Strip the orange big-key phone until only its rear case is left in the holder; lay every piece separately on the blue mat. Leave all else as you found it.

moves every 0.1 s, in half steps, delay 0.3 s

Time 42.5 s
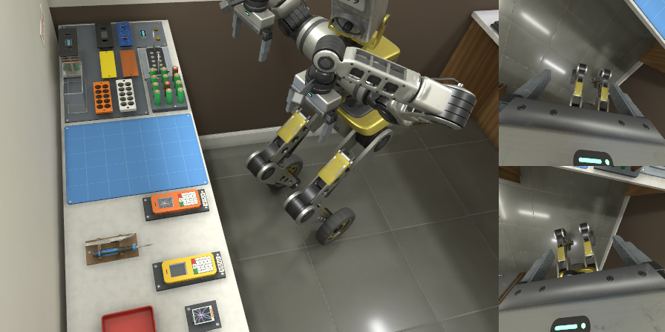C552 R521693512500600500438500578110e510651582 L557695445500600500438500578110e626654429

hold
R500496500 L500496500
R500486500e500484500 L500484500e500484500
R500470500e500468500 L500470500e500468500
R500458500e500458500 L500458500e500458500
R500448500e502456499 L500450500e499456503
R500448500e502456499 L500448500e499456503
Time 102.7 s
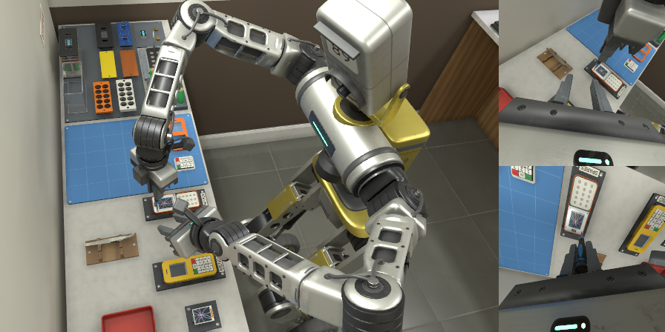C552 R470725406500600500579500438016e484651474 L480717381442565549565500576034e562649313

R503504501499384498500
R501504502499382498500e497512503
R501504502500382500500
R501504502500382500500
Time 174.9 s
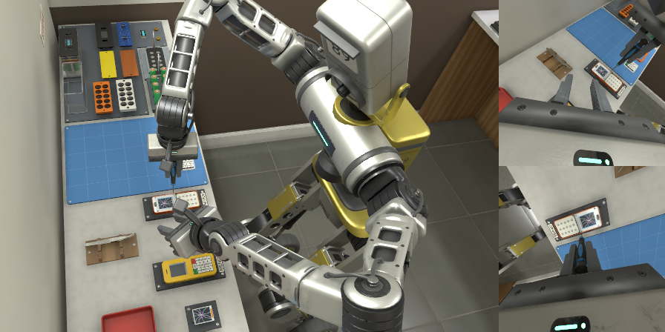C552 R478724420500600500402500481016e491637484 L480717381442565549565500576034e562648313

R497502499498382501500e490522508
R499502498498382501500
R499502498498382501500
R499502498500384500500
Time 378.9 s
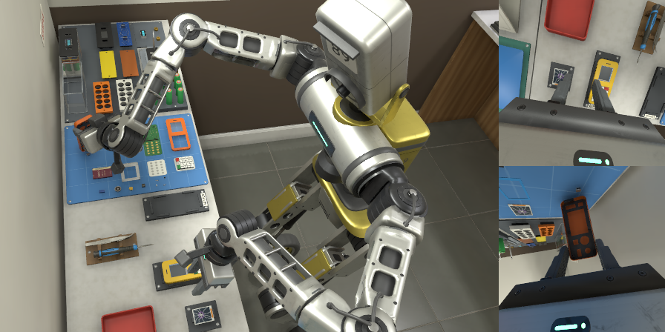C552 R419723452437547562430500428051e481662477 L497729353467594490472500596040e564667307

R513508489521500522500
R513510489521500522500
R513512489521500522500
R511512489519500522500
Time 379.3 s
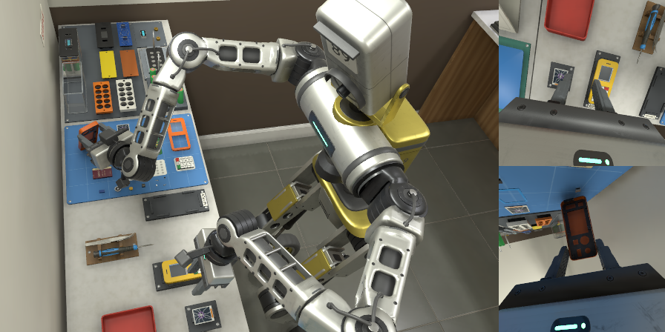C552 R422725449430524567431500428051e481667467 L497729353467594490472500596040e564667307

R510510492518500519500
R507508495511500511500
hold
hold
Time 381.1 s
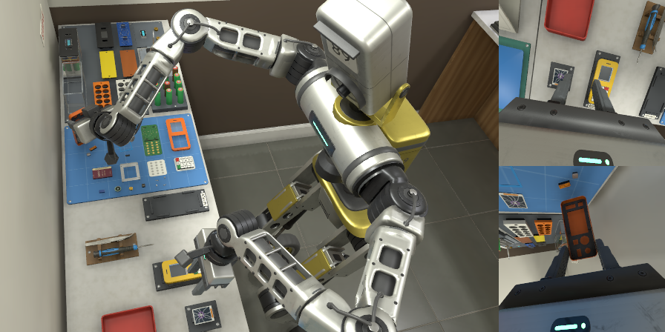C552 R414720457443559556430500428051e481662481 L497729353467594491472500596040e564666307

R551514461473466453500
R565518451475462452500
R570520449475462452500
R574518448477462451500
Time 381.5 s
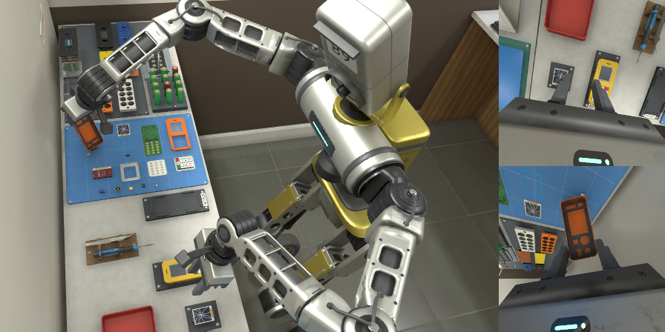C552 R418720455468591526443504418051e483661494 L497729353467594491472500596040e564667307

R581522443480460450500
R588526434487460449500e489520461
R594532427494462451500e488518442
R595536425499462453500e489526427
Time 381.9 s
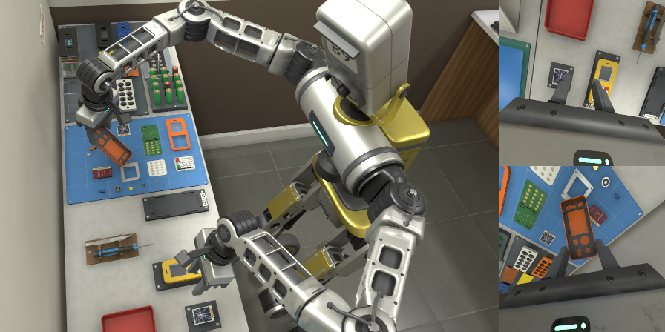C552 R431723445494600506467504406051e483664496 L497729353467594490472500596040e564667307

R595538425502462456500e493532417
R593536425505464457500
R590532429506466461500
R582532436505468464500
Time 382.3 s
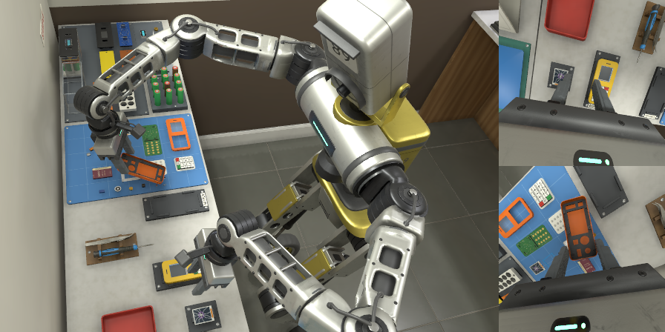C552 R454732427532595506501506400051e480670480 L497729353467594490472500596040e564667307

R555538455508478471500
R529538474509490479500
R509526490506496489500
R502510499
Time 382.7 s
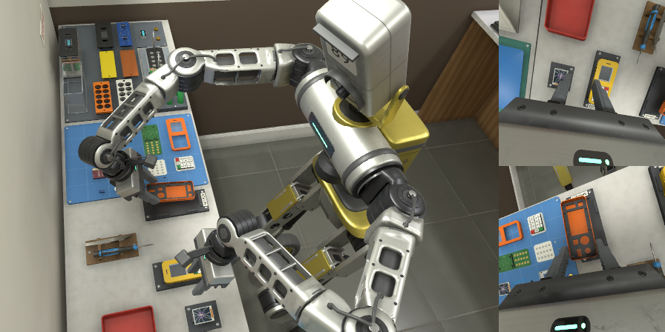C552 R469738414552584519524507403051e481677464 L497729353467594490472500596040e565667307

R499500503501500502500
hold
hold
hold
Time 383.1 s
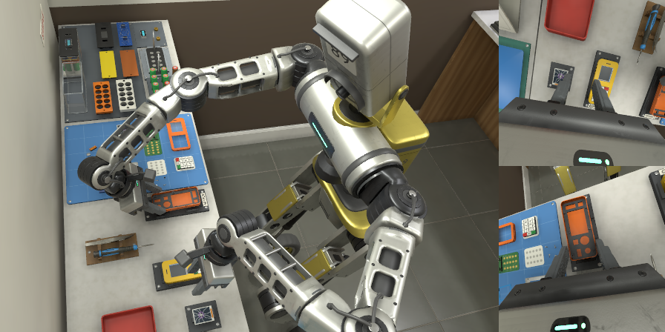C552 R472742412557579524528509404051e484684454 L497729353467594490472500596040e564667307

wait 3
R500508500
R500516500499502498500
R499514498
R497506499500500500500
R499502498500498504500
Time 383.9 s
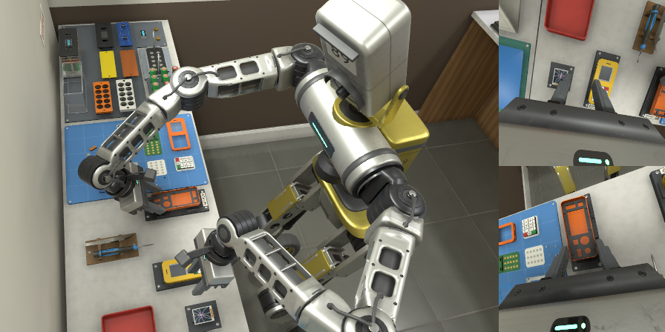C552 R471743412556579524528509404051e484683454 L497729353467594490472500596040e565667307

R500502500497500510500
R501502497
hold
R501502497496500500500
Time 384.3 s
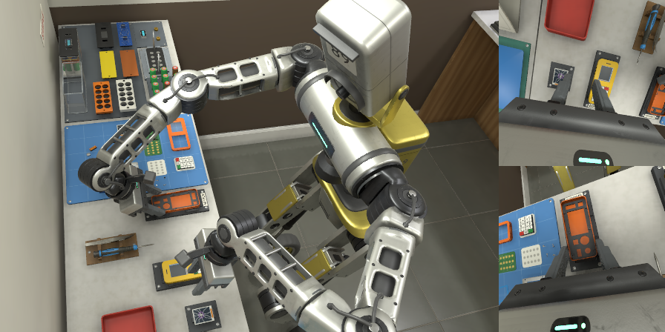C552 R471745412555580523527509404051e484684455 L498729353467594490472500596040e565667307

R500502500490500497500
R500504500488500496500
R500504500490500497500
R500502500495500498500
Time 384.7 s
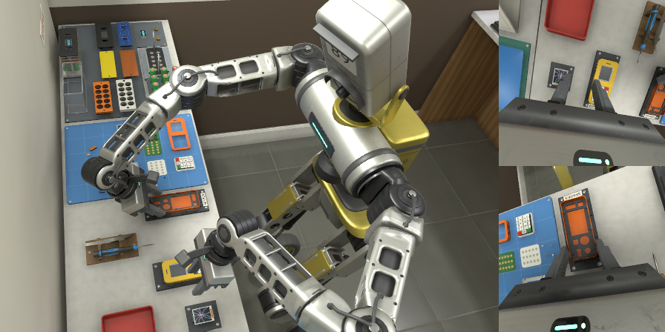C552 R471745412554582520527506404051e483684458 L497729353467594490472500596040e565667307

R500502500497500499510
R502502499500500500509
hold
R500500500
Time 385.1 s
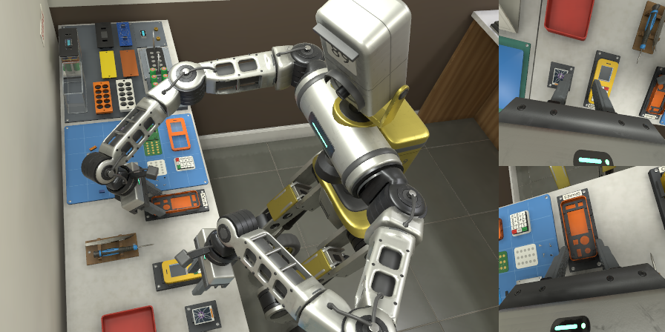C552 R471745412555582516527500404051e483684460 L497729353467594490472500596040e565667307

hold
hold
hold
R500472500499500503500
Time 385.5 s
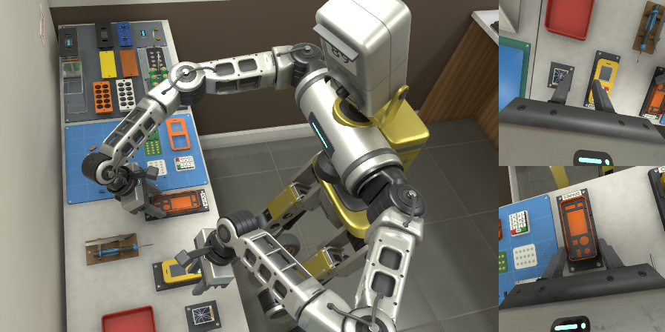C552 R472746412555582516527500404060e483684460 L497729353467594490472500596040e565667307

R499446498497500508500
R499428492492500524500
R499426486488500541500
R499426481485500551500
R498430479483500556500
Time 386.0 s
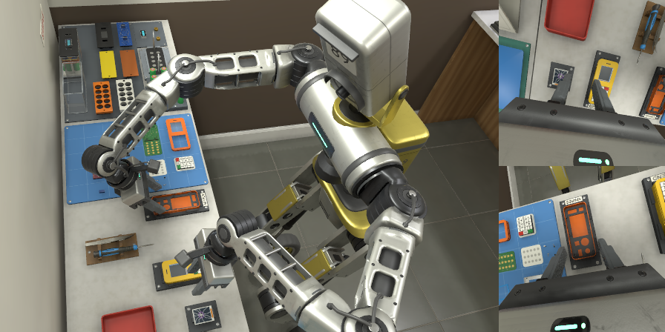C552 R471736411548587514527500404060e481677465 L497729353467594490472500596040e565667307

R496432478484500558500
R496432478483500556500
R498434479484500553500
R498438484485500549500
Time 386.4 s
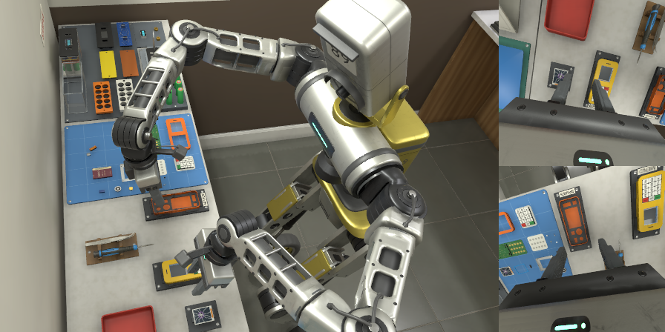C552 R471722407514599504527500404060e481665474 L497729353467594491472500596040e565667307

R499450486489500539500
R498466490493500526500
R500482494497498514500
R499494498
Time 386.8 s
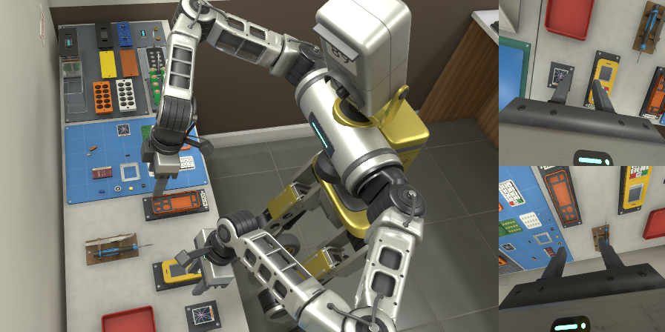C552 R470707403473596493527500404060e485650479 L498729353467594490472500596040e565667307

R500500500500500500500
hold
hold
hold
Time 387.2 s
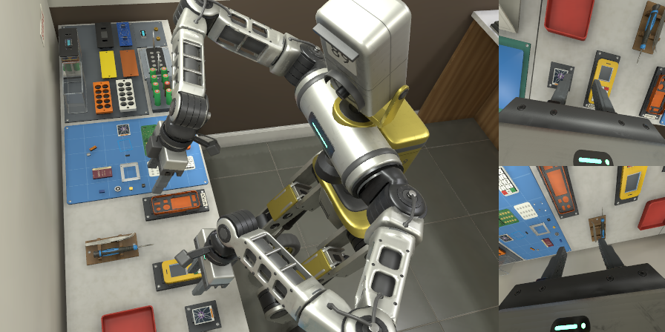C552 R470705402467594491527500404060e485648479 L497729353467594490472500596040e565667307

hold
hold
hold
hold
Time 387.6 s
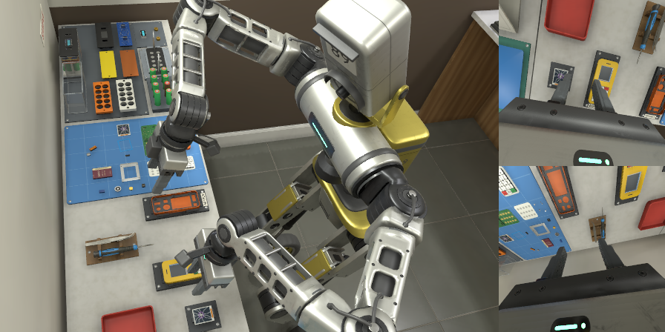C552 R470705402467594491527500404060e485648479 L497729353467594490472500596040e565667307

hold
hold
